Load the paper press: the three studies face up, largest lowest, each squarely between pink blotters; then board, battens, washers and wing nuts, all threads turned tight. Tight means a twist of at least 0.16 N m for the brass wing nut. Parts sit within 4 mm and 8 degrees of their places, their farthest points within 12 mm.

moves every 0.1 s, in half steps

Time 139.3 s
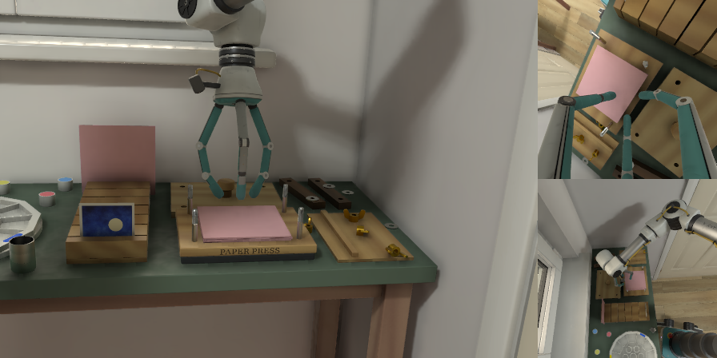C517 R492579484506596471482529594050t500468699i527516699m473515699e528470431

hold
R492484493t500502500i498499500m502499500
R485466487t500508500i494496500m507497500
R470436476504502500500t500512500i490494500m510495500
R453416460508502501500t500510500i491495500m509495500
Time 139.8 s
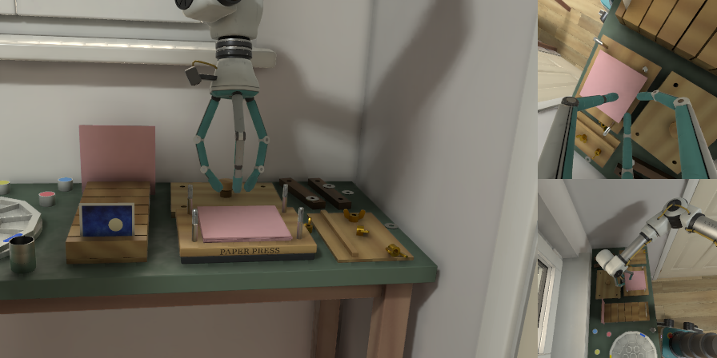C517 R490574482506596472482529594036t500476699i522512699m479513699e530468430

R430422441514500503500t500504499i495497499m505497499e541466465
R410442421518500503500t500501500i500500501m500500501
R394470408520500505500t500502500i498499500m501499500
R387486403520502505500t500508498i491495497m509495497
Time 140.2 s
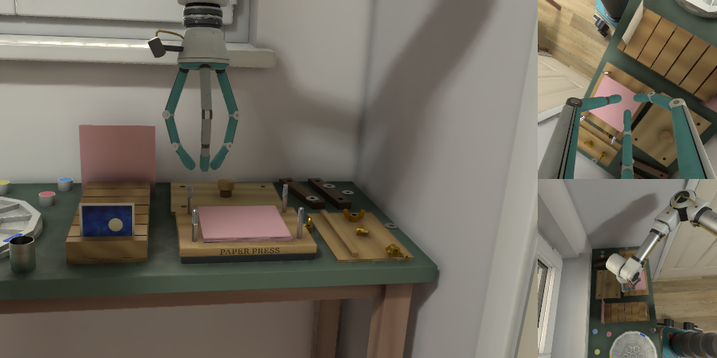C517 R477564471504598482482519597027t500481699i518510699m483510699e536464424

R385494401522502506500t500501500i498499500m501499500
R387498403522502506500t500505499i493496498m507496498
R394506412520502505500t500496502i504503502m496502502
R407516423516500505500i503502501e484538501
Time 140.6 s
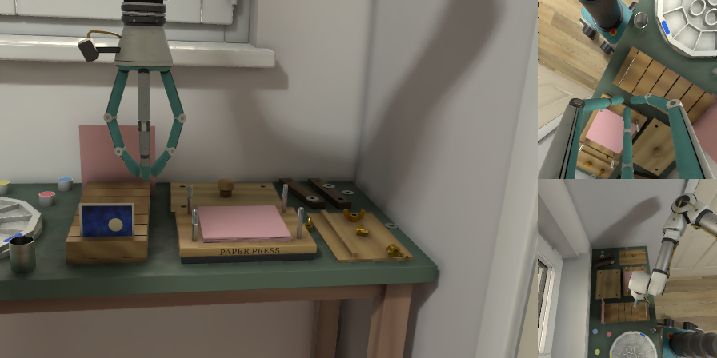C517 R458564456502600495483506598014t500486698i511506698m489506698e536470422

R432520443510500503500m495503502
R455516461506500502500
R476510478
hold
